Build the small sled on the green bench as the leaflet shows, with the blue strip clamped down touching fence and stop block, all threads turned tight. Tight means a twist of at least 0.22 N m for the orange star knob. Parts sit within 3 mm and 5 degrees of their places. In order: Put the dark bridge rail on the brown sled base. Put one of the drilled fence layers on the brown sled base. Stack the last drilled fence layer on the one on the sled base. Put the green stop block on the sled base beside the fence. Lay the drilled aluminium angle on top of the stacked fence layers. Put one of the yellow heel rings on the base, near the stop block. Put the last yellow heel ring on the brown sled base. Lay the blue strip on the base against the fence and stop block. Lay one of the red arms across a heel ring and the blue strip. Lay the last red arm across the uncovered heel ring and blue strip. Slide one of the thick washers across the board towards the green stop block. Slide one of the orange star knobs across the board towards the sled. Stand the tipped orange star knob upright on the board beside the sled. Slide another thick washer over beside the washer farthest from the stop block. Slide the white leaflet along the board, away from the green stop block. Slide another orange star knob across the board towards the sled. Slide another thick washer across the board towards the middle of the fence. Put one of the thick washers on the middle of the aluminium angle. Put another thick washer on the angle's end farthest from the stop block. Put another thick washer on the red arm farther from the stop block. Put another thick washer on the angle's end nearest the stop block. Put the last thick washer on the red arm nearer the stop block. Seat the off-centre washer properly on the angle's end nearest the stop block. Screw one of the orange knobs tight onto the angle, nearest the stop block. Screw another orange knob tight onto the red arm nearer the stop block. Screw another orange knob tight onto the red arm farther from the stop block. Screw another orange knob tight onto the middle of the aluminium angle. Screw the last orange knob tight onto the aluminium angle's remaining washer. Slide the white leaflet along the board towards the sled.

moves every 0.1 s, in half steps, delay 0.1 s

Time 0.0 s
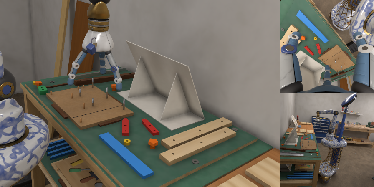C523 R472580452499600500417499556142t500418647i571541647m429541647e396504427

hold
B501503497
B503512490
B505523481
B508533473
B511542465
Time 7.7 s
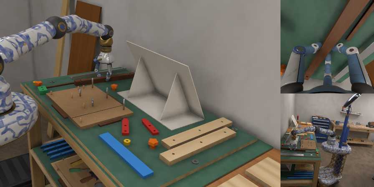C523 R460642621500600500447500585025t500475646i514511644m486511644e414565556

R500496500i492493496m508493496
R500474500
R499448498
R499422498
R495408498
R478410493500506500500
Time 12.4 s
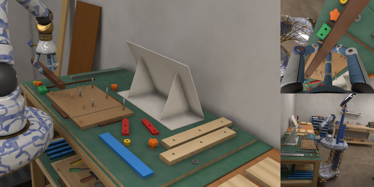C523 R400618564500600501579500561021t500475646i511511643m489511643e384515495

B500439500
B501442500
B501446500
B500452500
B500458500
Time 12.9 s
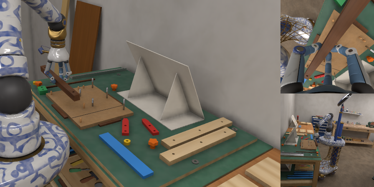C523 R420618539500600501579500561021t500475646i511511643m489511643e403515469

B500466500
B500474500
B500482500
hold
hold
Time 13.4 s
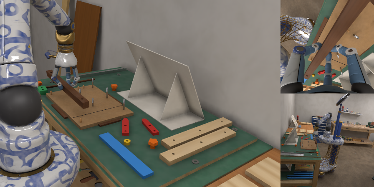C523 R430618525500600501579500561021t500475646i511511643m489511643e414515456

hold
hold
hold
hold
R499514498
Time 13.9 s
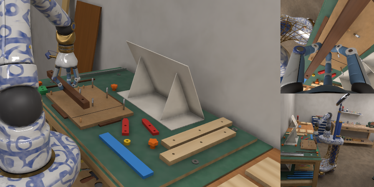C523 R430618525500600501579500561021t500475646i511511643m489511643e414515456

R501530496
R502542495
R502546493
R502540493
R501526496
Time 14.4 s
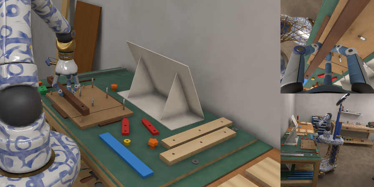C523 R431627524500600501579500561021t500475646i511511643m489511643e413518459

R499512498
R499504498498500501500
hold
hold
hold
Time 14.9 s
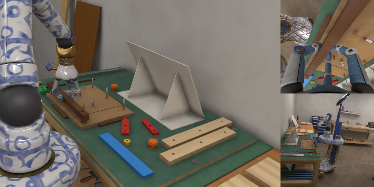C523 R431631524500600500579500561021t500475646i511511643m489511643e413519461

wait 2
R496502501497500503500
R491506505491502505500
R491506505491502505500
R492506503493500505500
hold
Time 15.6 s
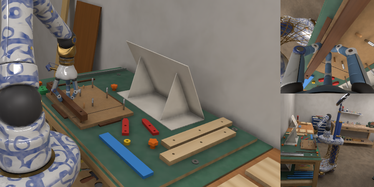C523 R429632525497600496580505560021t500475646i511511643m489511643e414521464

R500500500498500501500
hold
R500498500
hold
R500502500
R500508500
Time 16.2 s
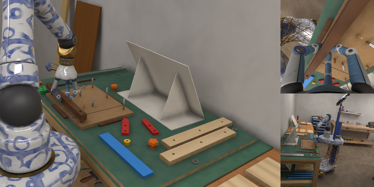C523 R429632525496600494579507560021t500475646i511511643m489511643e414522465

R500510500
R500508500
R500508500
R500508500
R500510500
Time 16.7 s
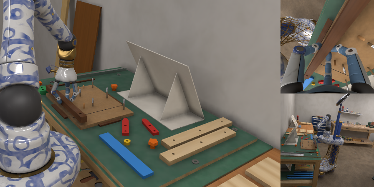C523 R428635525496600494579507560021t500475646i511511643m489511643e414523466

R500510500
R500508500
R500508500
R499508498
R500508500
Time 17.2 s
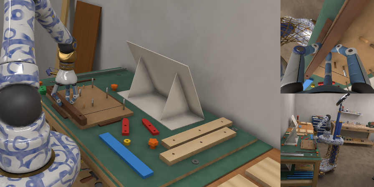C523 R429638525496600494579507560021t500475646i511511643m489511643e413524468

R500504500
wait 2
R500498500
hold
R500500500
hold
Rt500512496i497495498m503494498
Rt500505497i504499500m496499500
Rt500496500i513504503m487504503
Rt500491500i518507503m482507503
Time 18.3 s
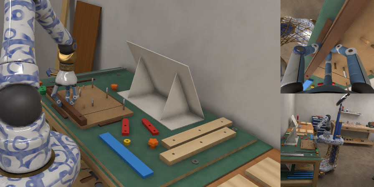C523 R428638525496600494579507560022t500475646i511512643m489511643e414524468

Rt500491500i518506503m482506503
R500500500i511503502m489503502
Rt500498500i504501501m496501501
hold
Ri499500500
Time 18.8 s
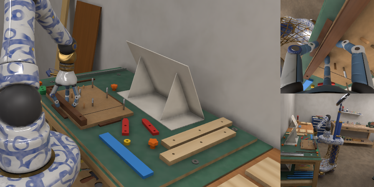C523 R428638525496600494579507560053t500466646i530517647m470517647e414524468

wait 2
R502476499t500504500i496498500m504497500
R507452495t500509500i491495500m509494500
R530440489502496499500t500511500i490494500m511493500
R560446484505490496500t500511501i490494500m511494500
R585468477506488493500t500511500i489493499m512494499
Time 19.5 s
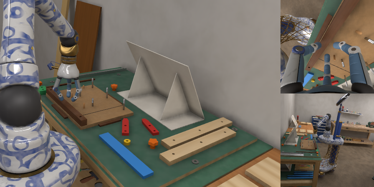C523 R433629523496600495578506562034t500475646i522513647m479512647e415520463

R599490472505486492500t500510500i491494500m506497500
R603502473505486490500t500506500i495497500m505497500
R607504472507486489500t500501499i499499499m502499499
R607502472507484489500t500504498i494497497m507495497
R605500472507484489500t500501500i499500500m501499500
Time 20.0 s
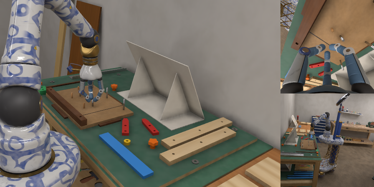C523 R460627517504600501569496572013t500485646i513507646m488507647e425516459

R605502472507486489500t500504499i495497498m504497498
R604502470505486490500t500507497i492495496m508496496e534502500
R604502470505486490500t500500501i501500501m499501501
R603502473506486487500
R605502472506486487500t500496502
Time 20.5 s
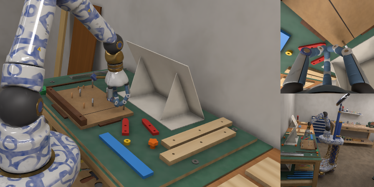C523 R489627510512599508558486580003t500490645i508504645m492504645e436515458

R605502472504486488500i502502501
R605502472504486488500
R605502472504486488500
R604502470506486487500
R604502470506486487500
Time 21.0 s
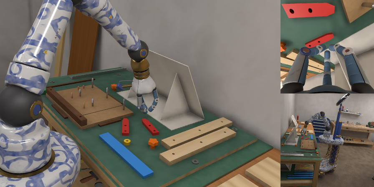C523 R517628503521597515545477586010t500487647i511507646m489506647e450518457

R605502472504486488500
R605502472504486488500
R605502472503486486500
R605500472503486486500
R601502474503486486500e560528482
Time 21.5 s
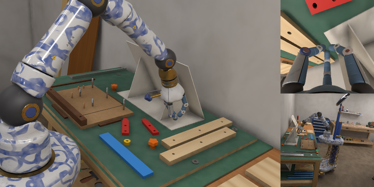C523 R546629496529593522530470591010t500487647i511507646m489506647e467523453

R595502474504488488500e555530482
R574502481503490490500
R551500488502494493500
R526500495502498495500
hold
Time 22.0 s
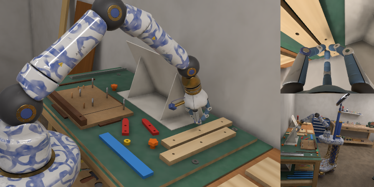C523 R566629491534590526519466592010t500487647i511507646m489506647e480530448

hold
hold
hold
hold
R503514509
R506530517499498498500
